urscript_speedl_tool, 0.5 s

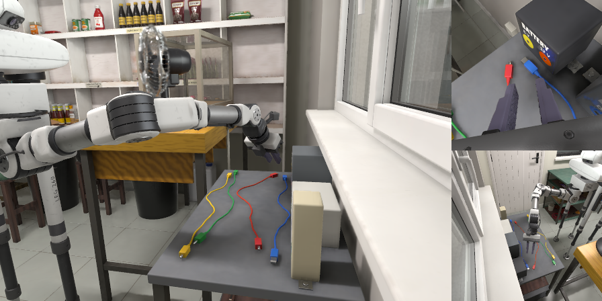R 158 264 959, 44 75 50, 76 -1 -65, 25. Base. Camera 1095, -1 23 97, 100 3 0

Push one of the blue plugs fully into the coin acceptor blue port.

speedl(in_tool([-0.163, 0.109, -0.056, -0.15, -0.01, 0.18]), a=5)
rq_move(197)
set_base([0.000, 0.000, 0.000])
